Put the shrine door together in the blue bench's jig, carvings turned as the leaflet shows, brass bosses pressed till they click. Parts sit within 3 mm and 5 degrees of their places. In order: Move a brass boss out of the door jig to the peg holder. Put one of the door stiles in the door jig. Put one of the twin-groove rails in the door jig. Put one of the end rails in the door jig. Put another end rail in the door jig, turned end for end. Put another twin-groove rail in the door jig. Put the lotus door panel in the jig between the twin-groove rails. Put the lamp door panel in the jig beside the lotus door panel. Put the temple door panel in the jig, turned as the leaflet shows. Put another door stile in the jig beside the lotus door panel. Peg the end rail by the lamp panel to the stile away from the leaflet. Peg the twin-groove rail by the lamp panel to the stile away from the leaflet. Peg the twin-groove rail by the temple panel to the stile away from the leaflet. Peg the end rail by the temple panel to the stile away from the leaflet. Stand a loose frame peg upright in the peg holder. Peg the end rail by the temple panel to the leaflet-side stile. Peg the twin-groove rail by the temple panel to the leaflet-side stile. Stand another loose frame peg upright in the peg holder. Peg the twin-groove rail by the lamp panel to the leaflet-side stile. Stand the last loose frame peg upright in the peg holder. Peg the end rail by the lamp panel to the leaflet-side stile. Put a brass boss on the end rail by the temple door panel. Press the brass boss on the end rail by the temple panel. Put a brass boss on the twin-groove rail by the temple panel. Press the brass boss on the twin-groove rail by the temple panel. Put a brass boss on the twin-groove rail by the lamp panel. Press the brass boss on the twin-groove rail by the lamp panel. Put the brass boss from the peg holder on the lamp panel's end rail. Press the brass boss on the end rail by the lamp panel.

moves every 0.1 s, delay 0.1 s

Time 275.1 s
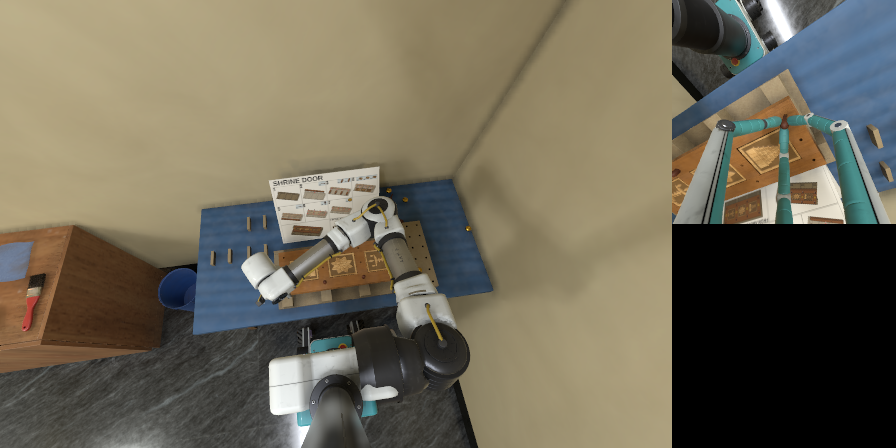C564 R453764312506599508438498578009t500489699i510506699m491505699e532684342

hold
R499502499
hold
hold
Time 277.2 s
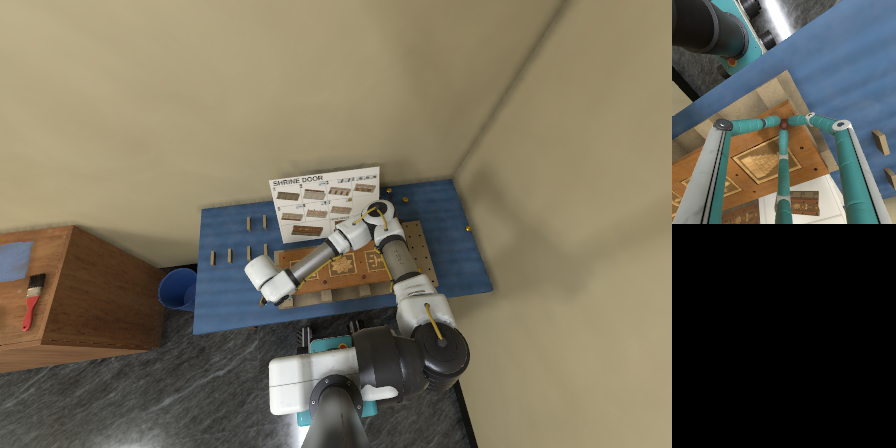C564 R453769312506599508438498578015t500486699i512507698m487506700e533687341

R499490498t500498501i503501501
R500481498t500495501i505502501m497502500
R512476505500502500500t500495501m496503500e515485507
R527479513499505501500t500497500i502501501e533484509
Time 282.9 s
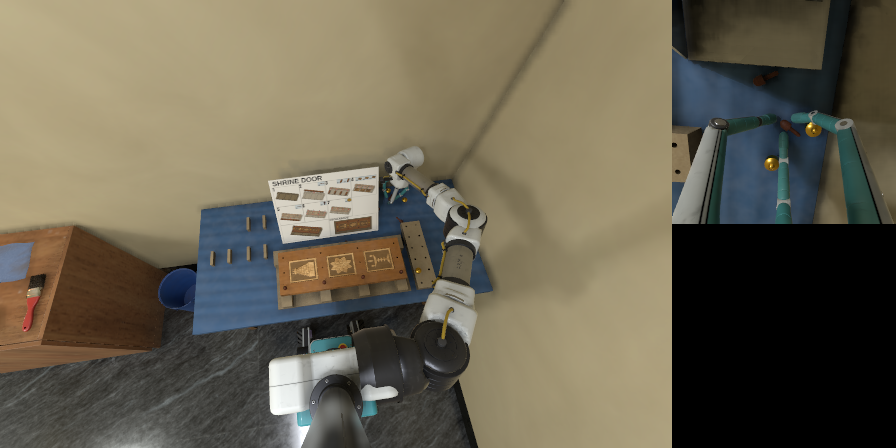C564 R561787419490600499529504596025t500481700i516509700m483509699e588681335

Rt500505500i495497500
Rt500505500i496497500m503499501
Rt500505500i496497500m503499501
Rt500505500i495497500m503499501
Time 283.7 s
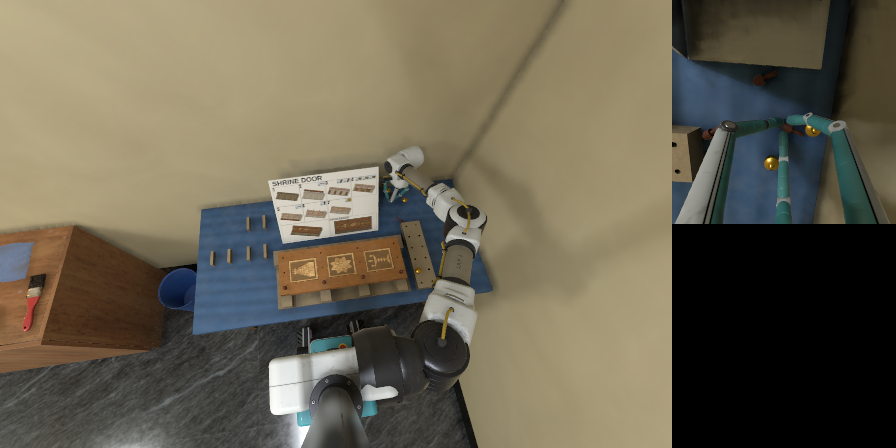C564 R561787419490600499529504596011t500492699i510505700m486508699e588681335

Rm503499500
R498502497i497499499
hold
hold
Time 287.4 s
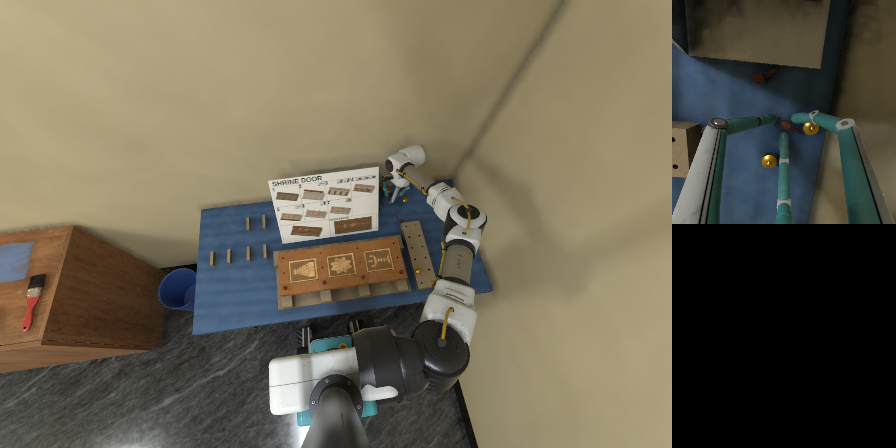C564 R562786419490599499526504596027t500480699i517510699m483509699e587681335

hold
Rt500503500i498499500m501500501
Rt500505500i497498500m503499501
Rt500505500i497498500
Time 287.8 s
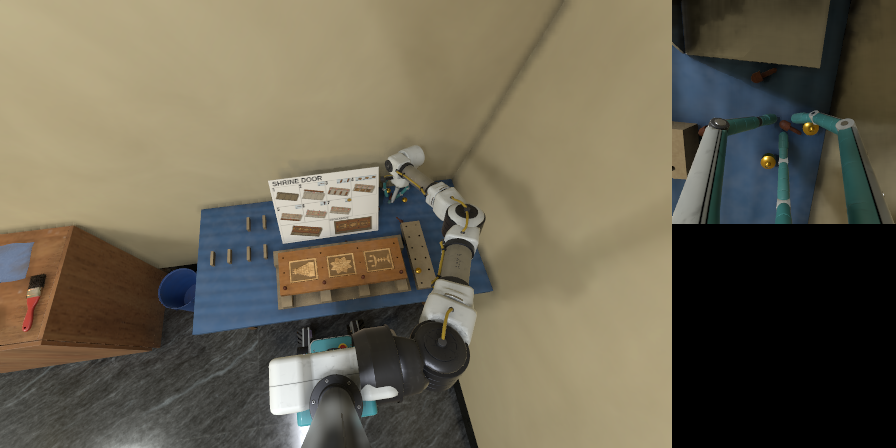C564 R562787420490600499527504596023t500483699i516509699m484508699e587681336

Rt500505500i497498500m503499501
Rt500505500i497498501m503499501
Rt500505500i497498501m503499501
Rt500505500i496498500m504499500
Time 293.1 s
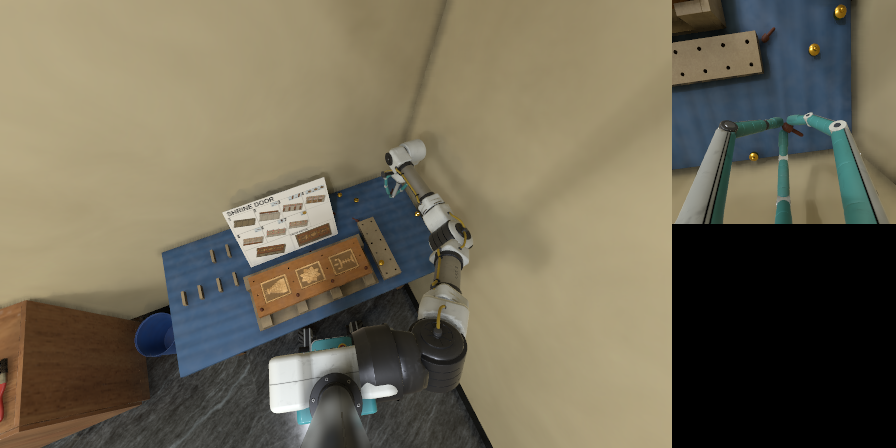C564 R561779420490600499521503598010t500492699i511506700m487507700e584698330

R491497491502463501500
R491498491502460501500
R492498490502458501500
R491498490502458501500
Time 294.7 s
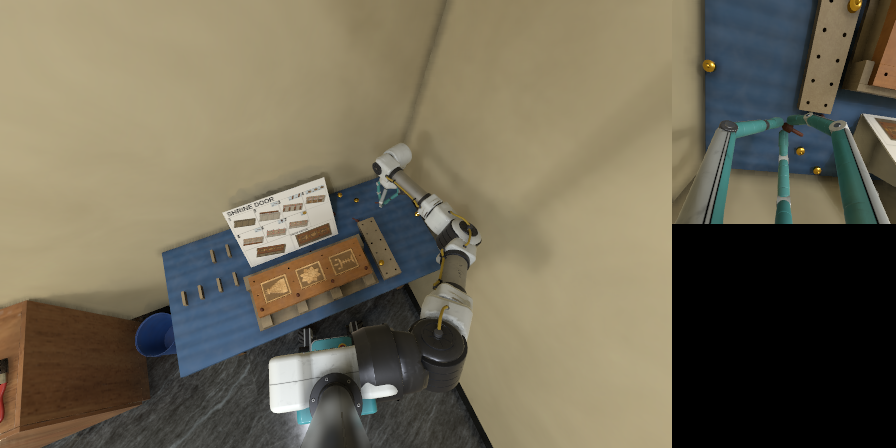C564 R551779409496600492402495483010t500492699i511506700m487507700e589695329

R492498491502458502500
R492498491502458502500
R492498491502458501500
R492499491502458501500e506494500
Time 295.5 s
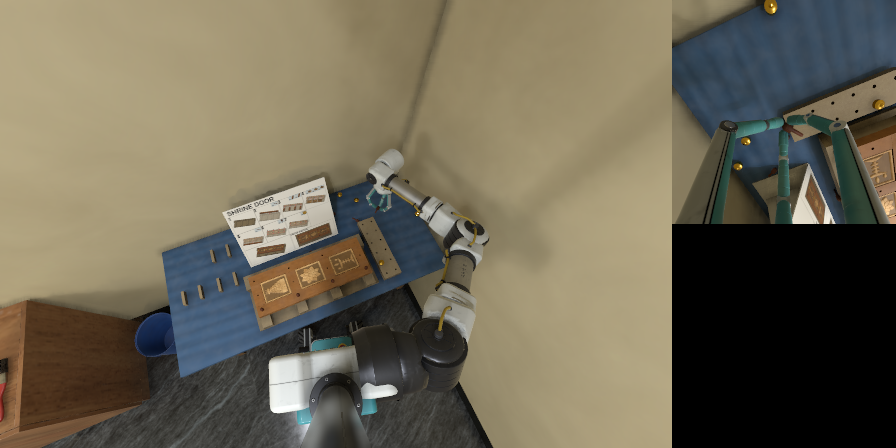C564 R547778404500600495456495410010t500492699i511506700m487507700e593692329

R494499492502458501500
R495499493502458501500
R495499493502458501500
R495499493502458501500
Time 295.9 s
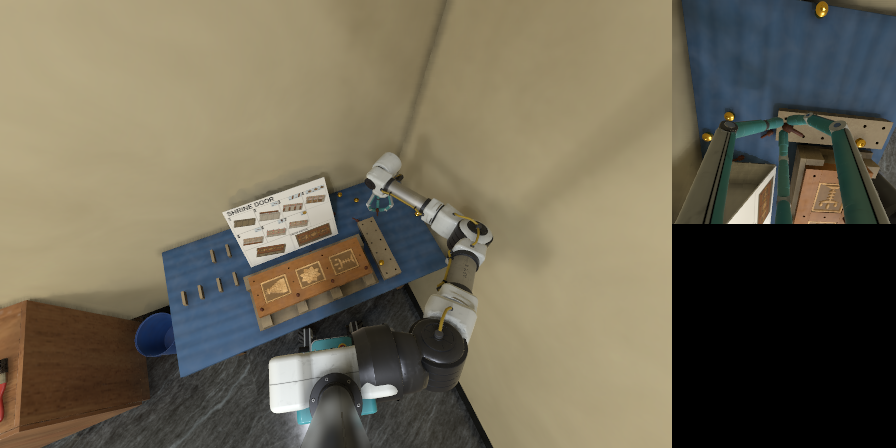C564 R545779402501600498511498401010t500492699i511506700m487507700e595691328

R494500493502460502500
R491503490501471501500
R489506487
R490505489500494500500
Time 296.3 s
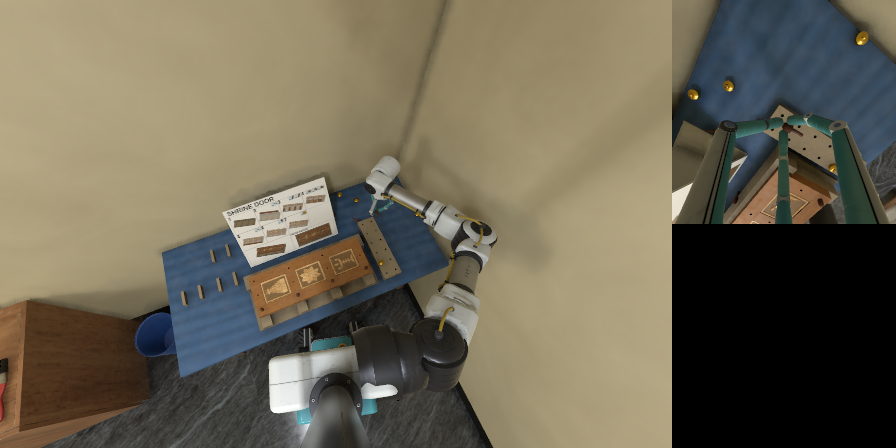C564 R543779399500600500551500414010t500492699i511506700m487507700e597690327

hold
R498500497
hold
hold
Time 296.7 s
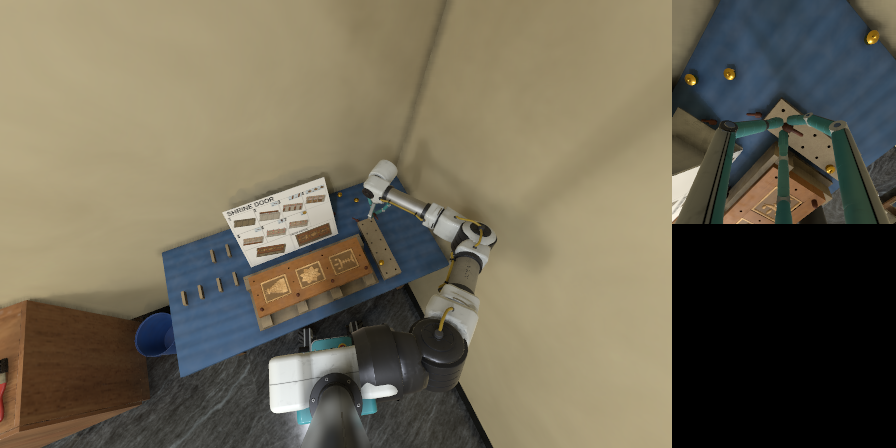C564 R541781398500600500553500415010t500492699i511506700m487507700e597691326

hold
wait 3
R500502497509500505500
R502505496518500510500
R504509493527500516500
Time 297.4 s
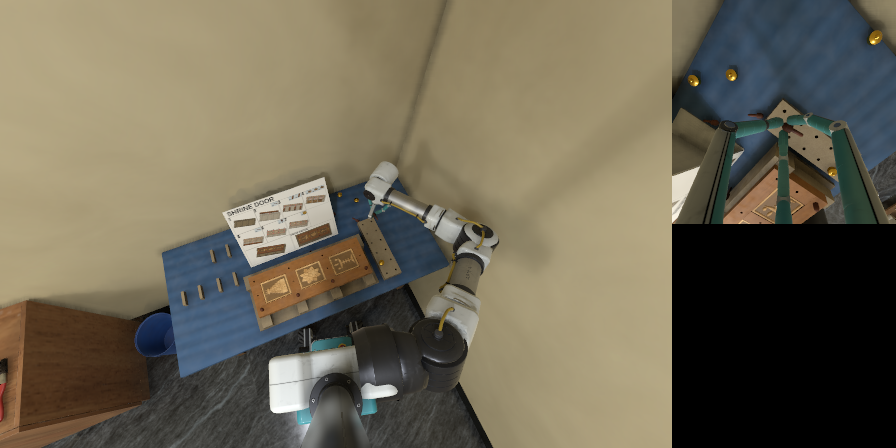C564 R541782397496600508553509416010t500492699i511506700m487507700e603692322

R504510492532500520500
R503511492535500522500
R502511492535500522500
R500510492532499520500
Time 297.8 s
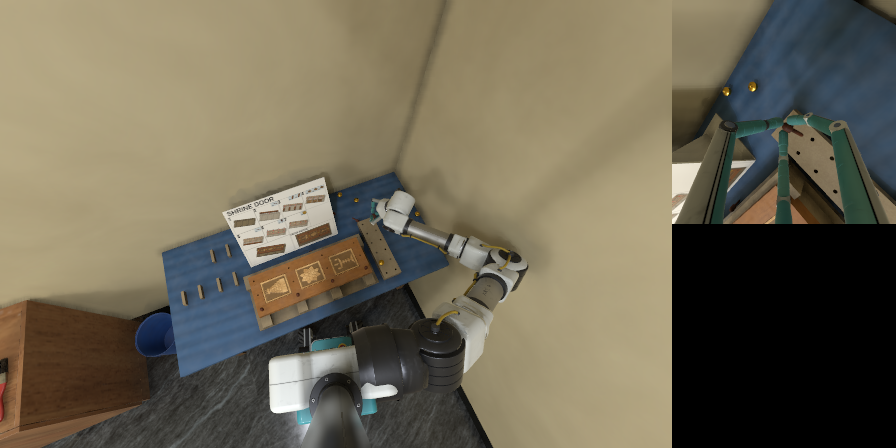C564 R541785399474586544545551427010t500492699i511506700m487507700e618696302

R499509492527499518500
R498509493524498516500
R498510494523499515500
R498511494523499514500
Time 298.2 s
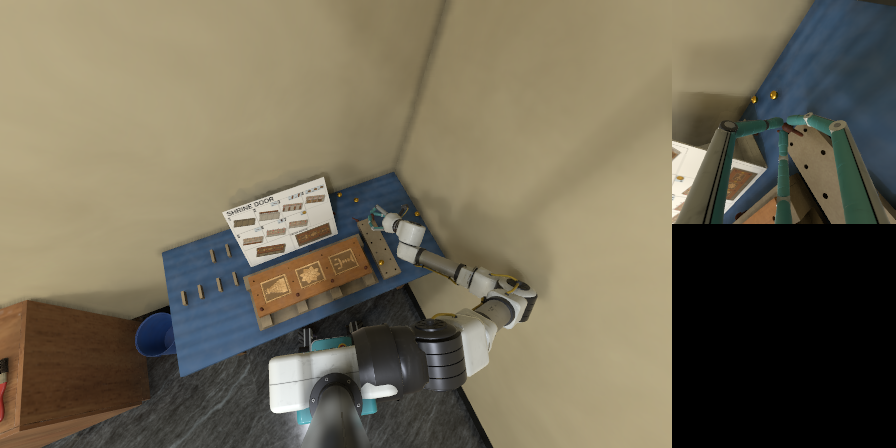C564 R539787399458563566533578447010t500492699i511506700m487507700e620708284

R502512495522500513500
R505514495522501513500
R507515495523501513500
R506515494520502512500
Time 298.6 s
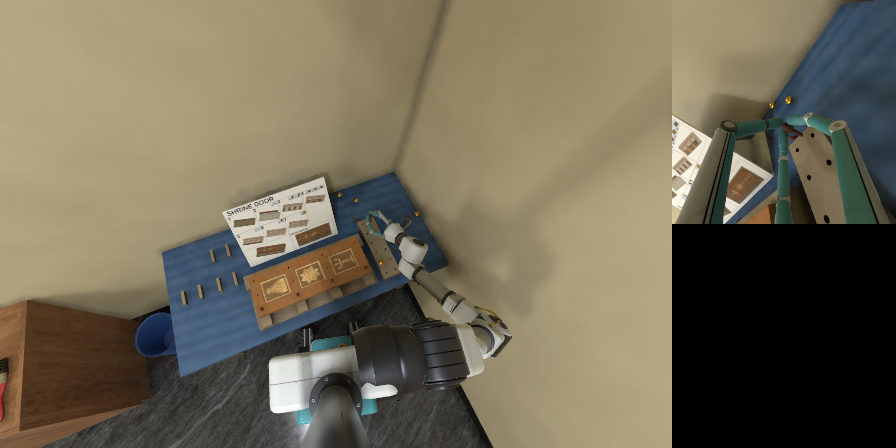C564 R538788400449537578520593469010t500492699i511506700m487507700e604731263

hold
hold
R501501499503501501500
hold
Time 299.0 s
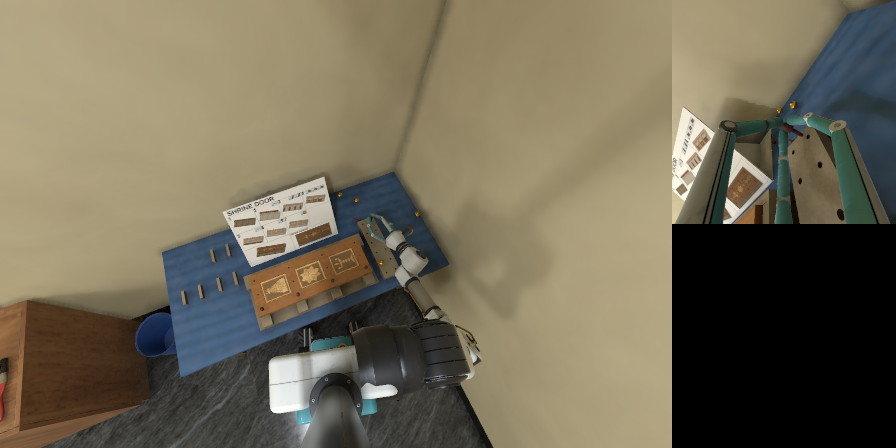C564 R540790399448525582513597479010t500492699i511506700m487507700e593739256

hold
hold
hold
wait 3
R498501500
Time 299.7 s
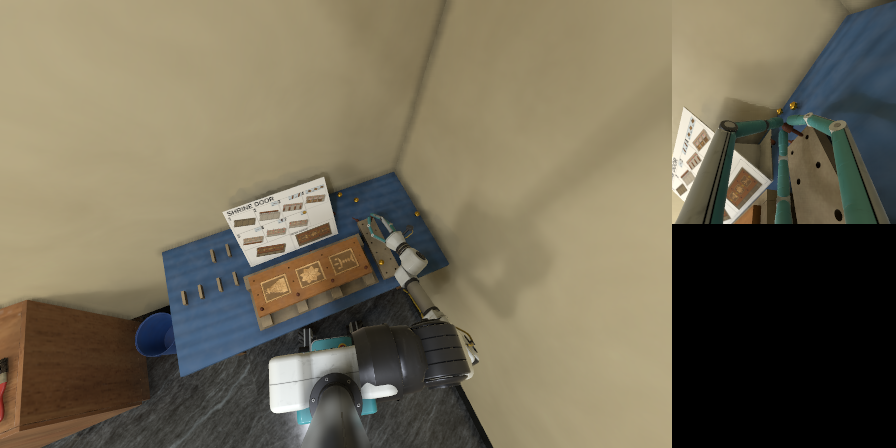C564 R540791399448524582513597480010t500492699i511506700m487507700e592740256

R498504501
R498506500
R499505499
R500505498
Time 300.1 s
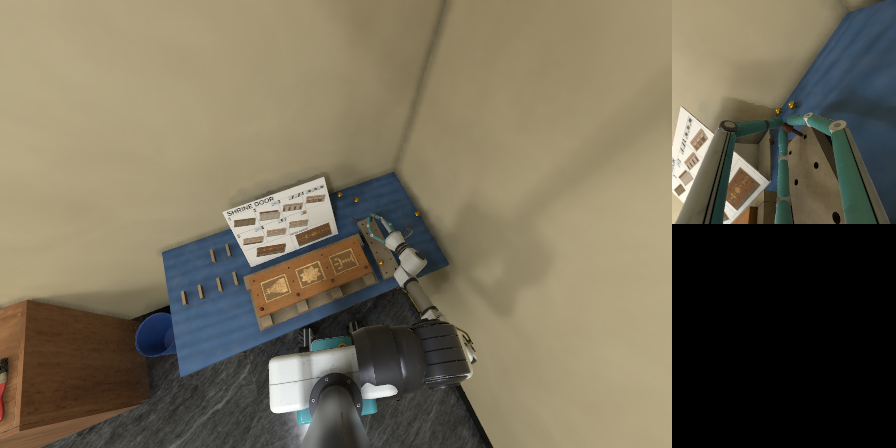C564 R540793399448524582513597480010t500492699i511506700m487507700e590741257

R500504498
R500505498
R499505498
hold
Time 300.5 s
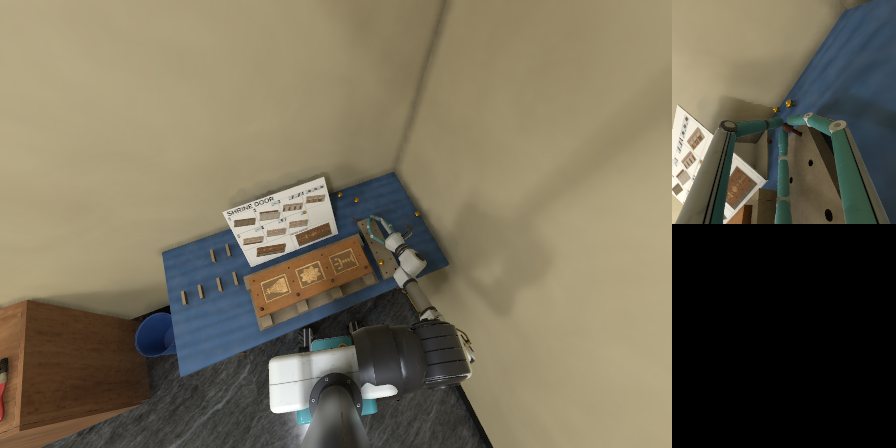C564 R540795399448524582513597480010t500492699i511506700m487507700e589741257

R499501499
hold
hold
hold
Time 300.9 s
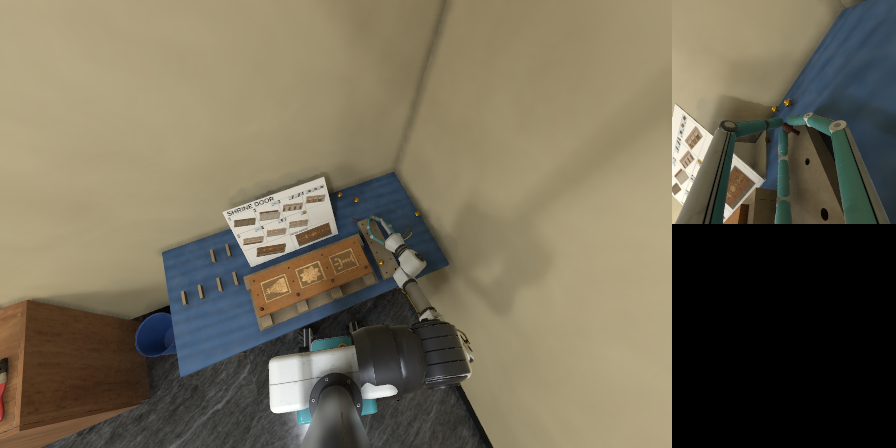C564 R540795399448524582513597480010t500492699i511506700m487507700e589741257

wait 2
Ri498500499m502499499
Rt500499500i500500501m500500501
Ri501500500m499501500
Rt500498500i501501500m499501500
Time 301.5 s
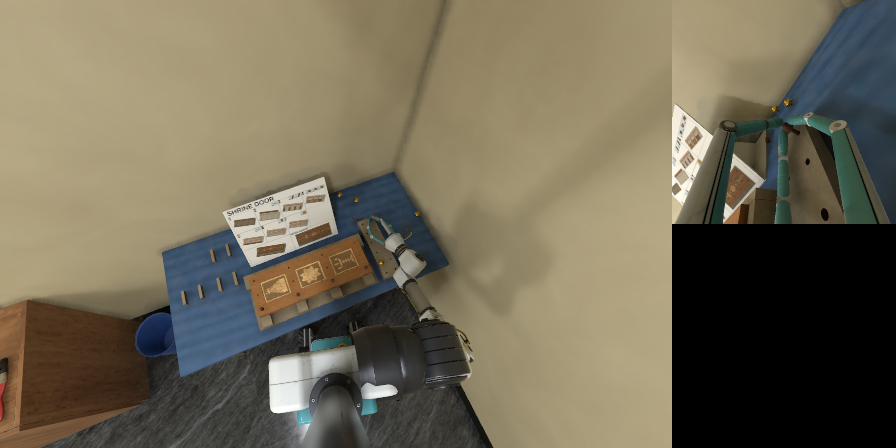C564 R540795399448524582513597480012t500492699i512506700m486507700e589741257

Rt500497500i502501499m498501499
Rt500497500i503502500m497501500
Rt500490500i507504500m493504500
Rt500490500m495504500
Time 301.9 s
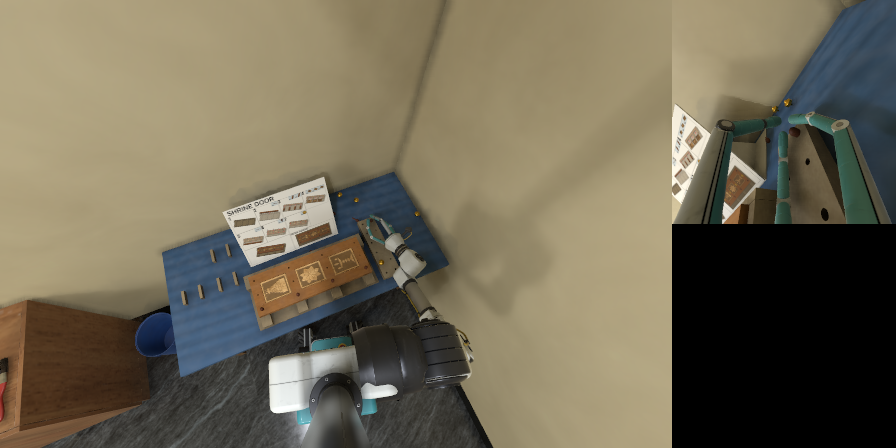C564 R540795399448524582513597480021t500486699i515508700m482509700e589741257

Rm498502500
Ri501501500m502500500
R501498497
R503496493
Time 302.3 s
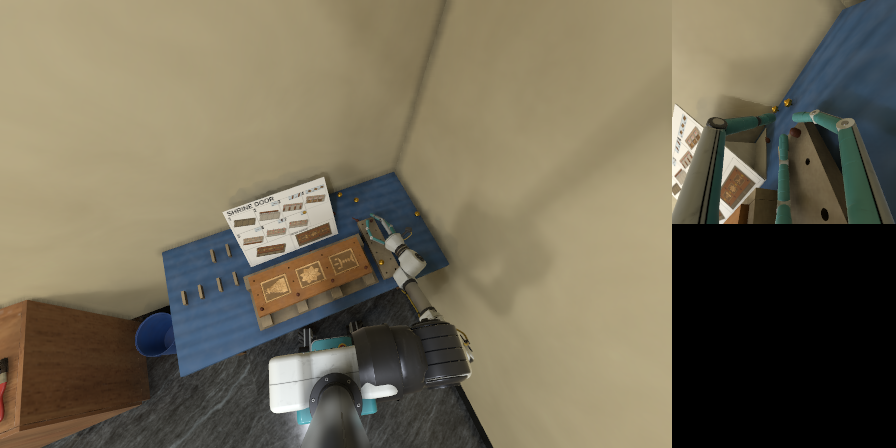C564 R540795399448524582513597480030t500479699i519511700m481511700e589741257

R505494489
R507493486
R507493486
R507493487500500500500
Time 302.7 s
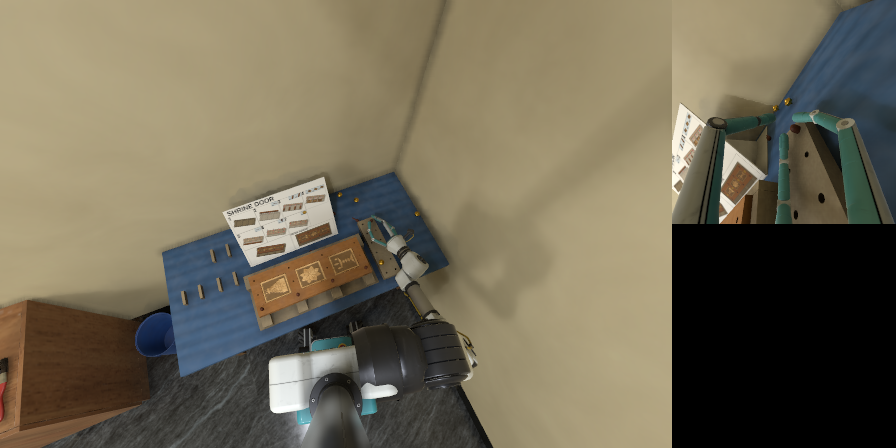C564 R543793395448524582513597480030t500479699i519511700m481511700e591740253

R505495490
R502496494
hold
hold
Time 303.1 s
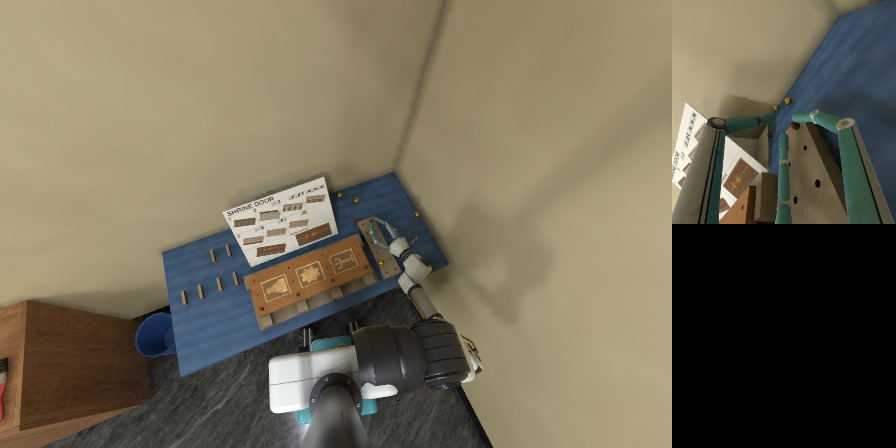C564 R544793393448524582513597480030t500479699i519511700m481511700e593739251

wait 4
R499491499
R500483499
R500478499
R500479499
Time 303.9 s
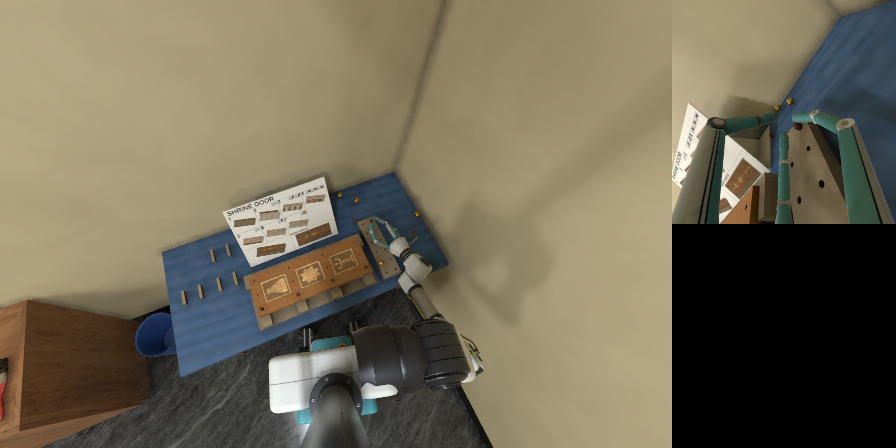C564 R544789393448524582513597480030t500479699i519511700m481511700e595738250

R499485499
hold
hold
hold
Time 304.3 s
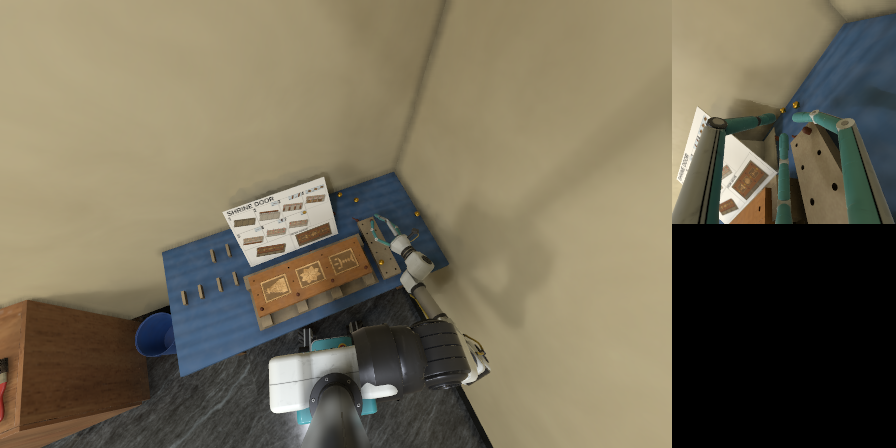C564 R544785393448524582513597480030t500479699i519511700m481511700e597737250

hold
R499498499
R497498500499500501500
R494497503498501504500
R490495506496502508500
R486494509493502511500
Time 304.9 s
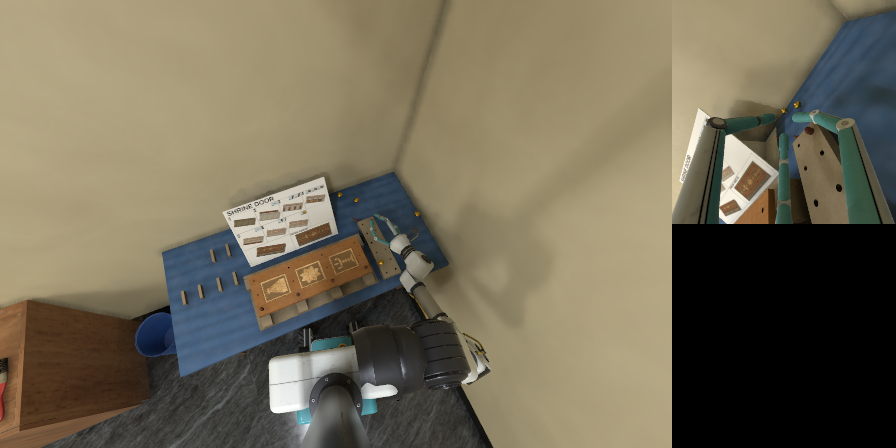C564 R543785394448524582509597477030t500479699i519511700m481511700e597737251

R482492512491503514500
R479491516488503517500
R474491517485504521500
R472490519483504523500
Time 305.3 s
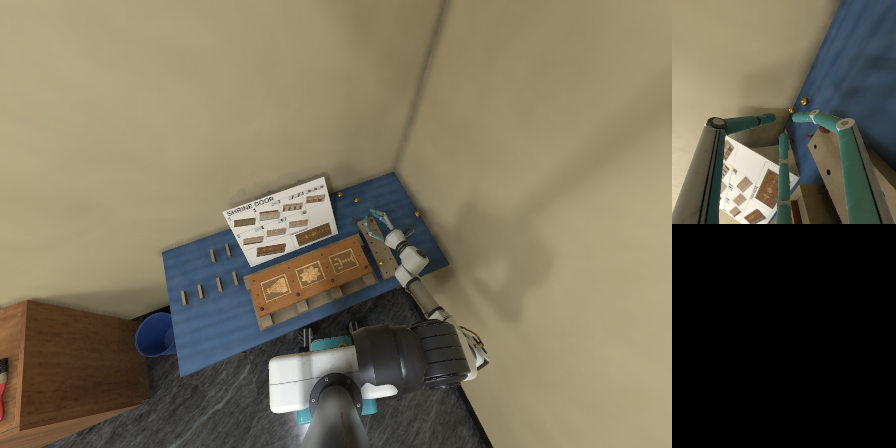C564 R536782399446524581489593465030t500479699i519511700m481511700e597737257

R469490519480505526500
R467491519478506527500
R465491518475507529500
R465493517472507529500
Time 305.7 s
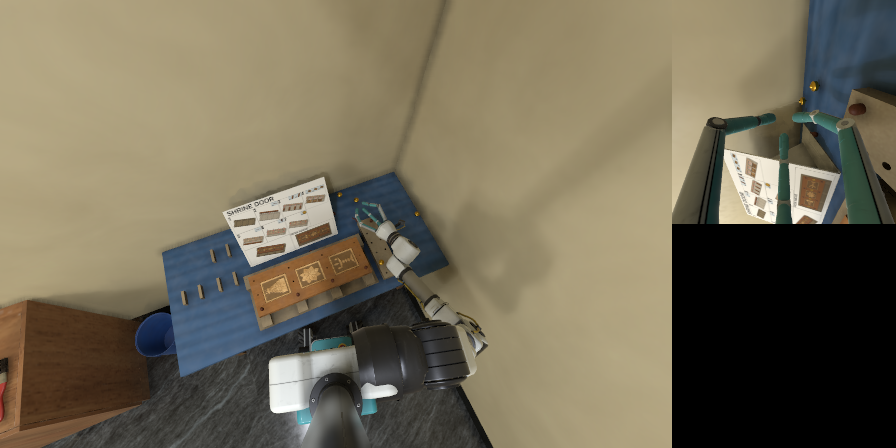C564 R525780405444527578459573445030t500479699i519511700m481511700e597735267

R466495515470508530500
R467498513467509529500e507484540
R469500510465511529500e507481541
R473502508463513527500e509477543
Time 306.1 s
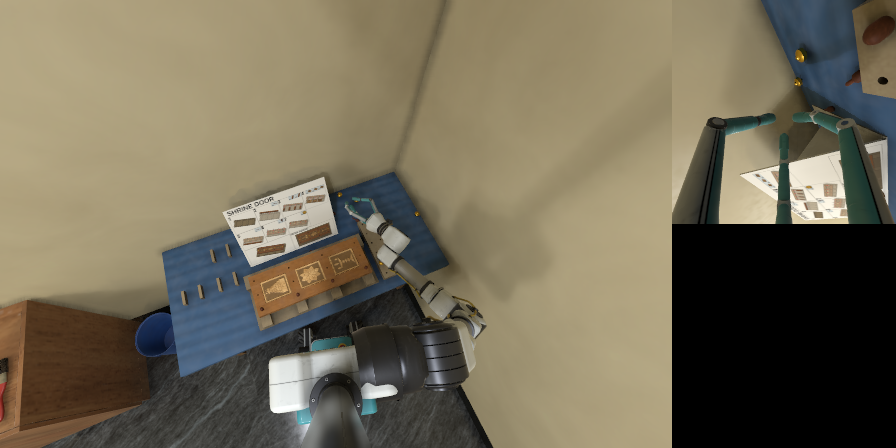C564 R513780410441535573433530432030t500479699i519511700m481511700e598731280

R478506506462515526500e510475541
R483509503461517525500e510474541
R489512500460520523500e510471539
R497514499459523520500e510468539
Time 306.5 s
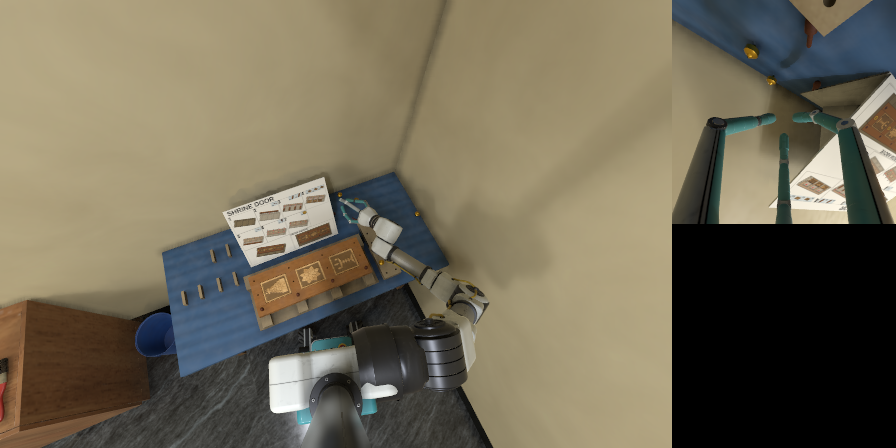C564 R507784411442549565420478445030t500479699i519511700m481511700e601724293

R508514499458527515500e511464540
R519513497458531508500e511460541
R528509492458534503500e511456539
R533504486459536501500e510454536
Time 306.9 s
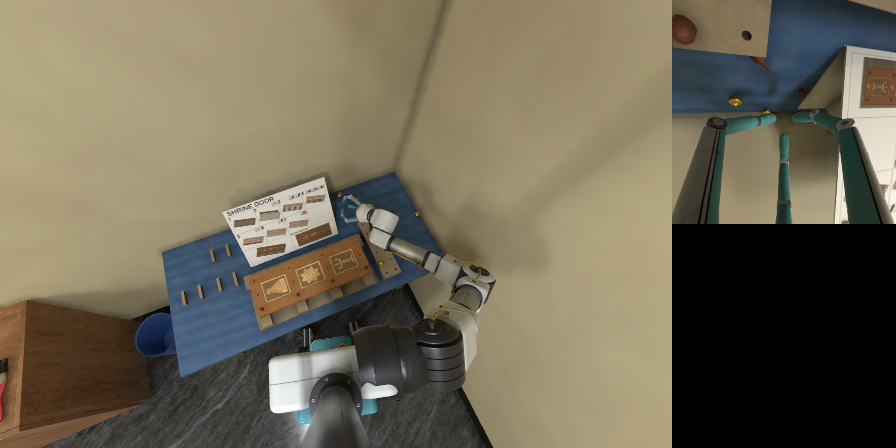C564 R513790410455571554413450494030t500479699i519511700m481511700e604712305

R534498480462537502500e510455531
R534493476465538501500e510457526
R534490473468538500500e509461521
R533488471471537498500e508463518
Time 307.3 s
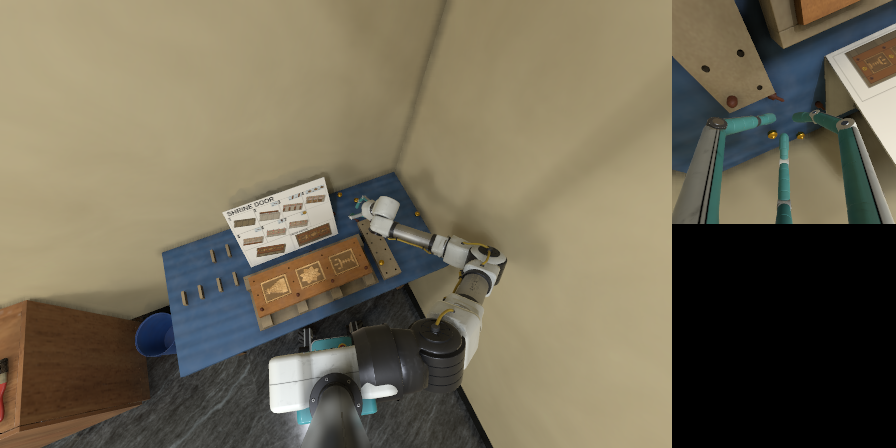C564 R526791402474590535425458551030t500479699i519511700m481511700e607698314

R533487469474534496500e507465515
R531486469477531495500e506469512
R529486469480529494500e506472509
R525486471483526494500e505476507
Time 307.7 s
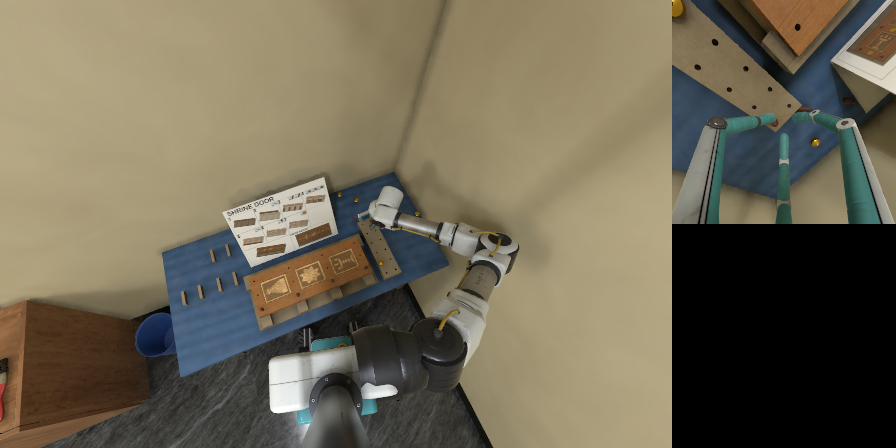C564 R539787390489598516450480584030t500479699i519511700m481511700e610687318

R521487474486522494500e504479506
R518488478488518494500e503483504
R514490482491514495500e502487503
R510492487493510496500e502492501
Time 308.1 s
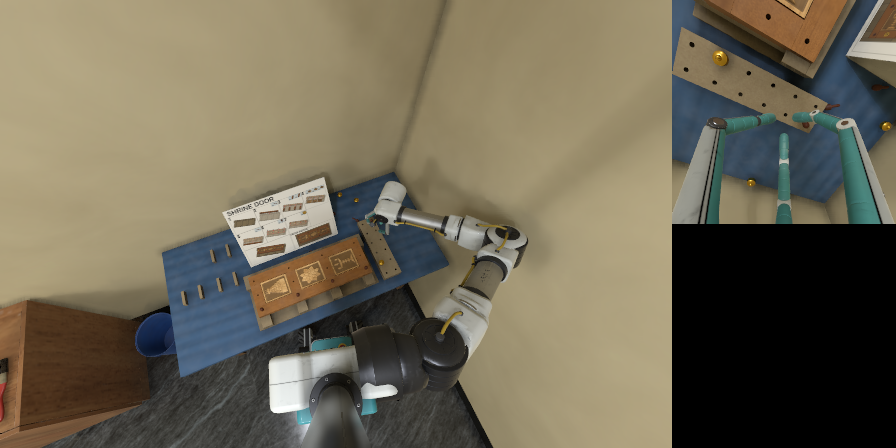C564 R547784382498600504471496596030t500479699i519511700m481511700e611681320

R506495491e501495501
hold
hold
hold
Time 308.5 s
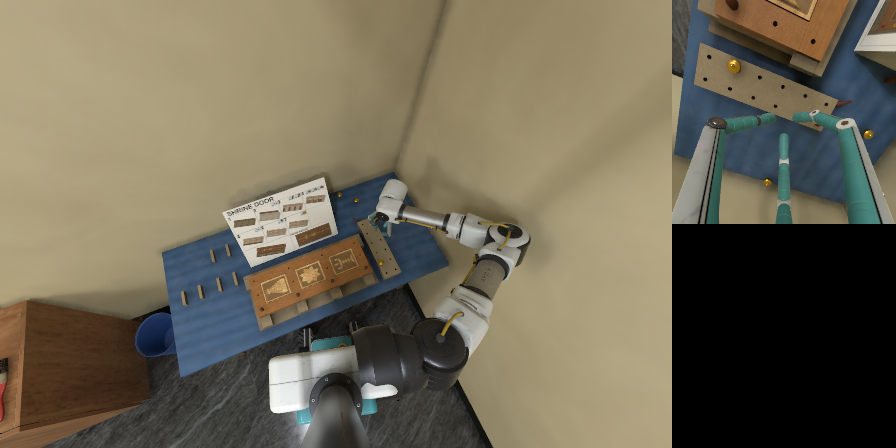C564 R549783379500600500475500597030t500479699i519511700m481511700e612679320

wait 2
R496500506i498499500m501499500
R492502515t500504501i495498500m504497500
R487505527
R483509536t500501500i498499499m502499500
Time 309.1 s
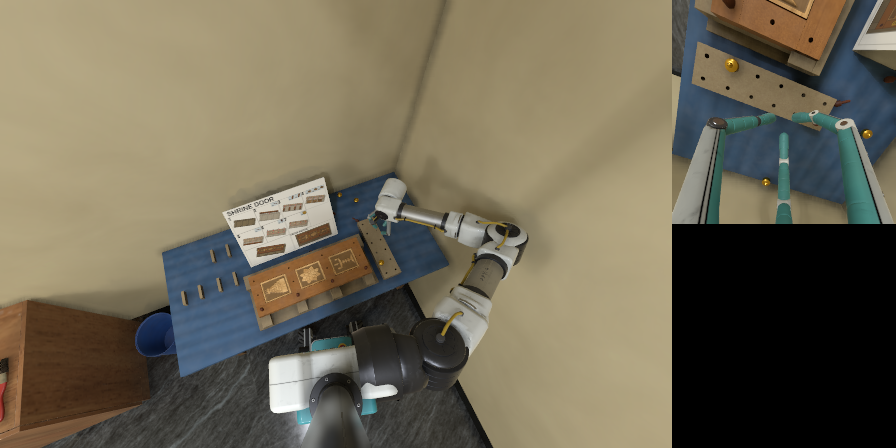C564 R547784383500600500475500597024t500481700i516509700m484509700e608681323

R483514537t500502499i496498499m504498499
R485517533t500501500i500499500m501500500
R489518523
R493516513
